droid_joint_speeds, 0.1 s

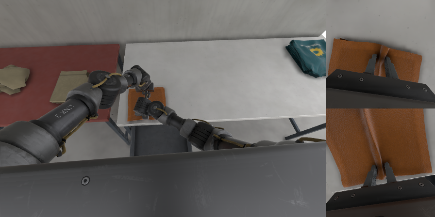R joints 26 -9 -53 64 -14 -78 68, 486 68 820, 26 0 -96, -2 -100 0, 24. L joints 64 -9 -123 27 -39 -5 -43, 664 69 820, 37 -1 -93, -2 -100 0, 25. Torso joints 907. Base. Camera 112 -5 1583, 47 -4 -88, -7 -100 0

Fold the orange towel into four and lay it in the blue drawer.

[0.00, 0.01, 0.00, 0.01, 0.00, 0.00, 0.00, 0.81, 0.01, 0.01, 0.00, 0.02, 0.00, -0.02, 0.01, 0.80, 0.000, 0.000, 0.000, 0.00]
